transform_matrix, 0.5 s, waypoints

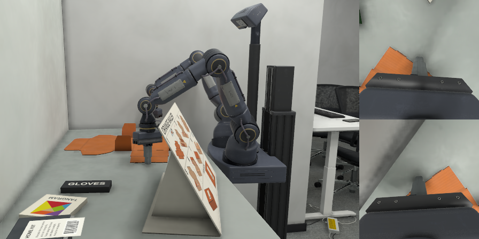R 463 -308 13, 0 -9 -100, -80 60 -5, 0. L 479 310 13, 0 9 -100, 84 55 5, 0. Base. Camera 453 1565 422, -8 -98 -19, -100 8 1
right matrix: -0.599 -0.801 -0.003 0.463 -0.797 0.597 -0.091 -0.308 0.075 -0.053 -0.996 0.013; gripper: 0.000
left matrix: -0.549 0.836 -0.004 0.479 0.832 0.547 0.095 0.310 0.081 0.048 -0.996 0.013; gripper: 0.000
base: 0.000 0.000 0.000

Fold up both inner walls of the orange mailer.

right matrix: -0.598 -0.802 -0.002 0.464 -0.799 0.596 -0.073 -0.277 0.060 -0.042 -0.997 0.053
left matrix: -0.548 0.836 -0.003 0.480 0.834 0.547 0.065 0.304 0.056 0.033 -0.998 0.052
